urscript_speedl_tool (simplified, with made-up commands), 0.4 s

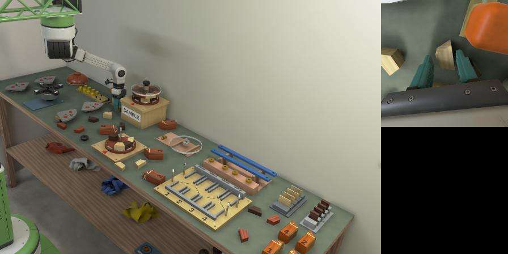R -342 1088 2209, 0 100 0, 32 0 95, 44. Base. Camera 1126, 5 48 88, 100 -10 0

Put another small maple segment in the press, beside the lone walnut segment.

speedl(in_tool([0.001, 0.001, 0.017, 0.00, 0.00, 0.00]), a=5)
rq_move(136)
set_base([0.000, 0.000, 0.000])
